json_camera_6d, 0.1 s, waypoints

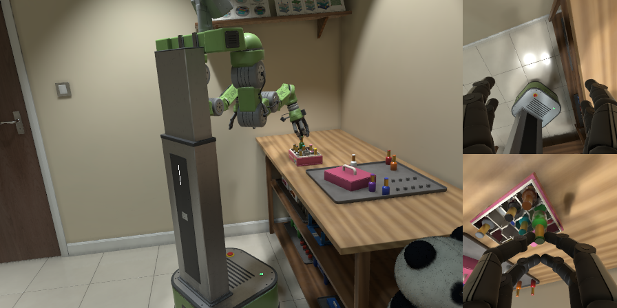R 390 -99 1899, 38 92 11, 42 -27 87, 10, tips 19 -13 147, 18 13 147, -18 8 145, -18 -6 144. L 67 -167 2154, 8 96 27, 97 -1 -24, 126, tips 18 74 147, 18 -74 147, -18 -74 147, -18 74 147. Base. Camera 581, -8 -96 -27
{"right": {"position": [0.390, -0.099, 1.899], "rotation": [-0.827, 0.286, 0.485, 0.416, -0.271, 0.868], "gripper": 0.010, "thumb": [0.019, -0.013, 0.147], "index": [0.018, 0.013, 0.147], "middle": [-0.018, 0.008, 0.145], "ring": [-0.018, -0.006, 0.144]}, "left": {"position": [0.067, -0.167, 2.154], "rotation": [0.229, -0.285, 0.931, 0.970, -0.012, -0.243], "gripper": 0.126, "thumb": [0.018, 0.074, 0.147], "index": [0.018, -0.074, 0.147], "middle": [-0.018, -0.074, 0.147], "ring": [-0.018, 0.074, 0.147]}, "base": [0.000, 0.000, 0.000]}

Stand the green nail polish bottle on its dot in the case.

{"right": {"position": [0.394, -0.058, 1.910], "rotation": [-0.823, 0.290, 0.488, 0.414, -0.281, 0.866], "gripper": 0.000, "thumb": [0.019, -0.006, 0.144], "index": [0.018, 0.003, 0.143], "middle": [-0.018, 0.006, 0.143], "ring": [-0.018, -0.005, 0.143]}, "left": {"position": [0.067, -0.167, 2.154], "rotation": [0.240, -0.287, 0.927, 0.968, -0.007, -0.252], "gripper": 0.126, "thumb": [0.018, 0.074, 0.147], "index": [0.018, -0.074, 0.147], "middle": [-0.018, -0.074, 0.147], "ring": [-0.018, 0.074, 0.147]}, "base": [0.000, 0.000, 0.000]}
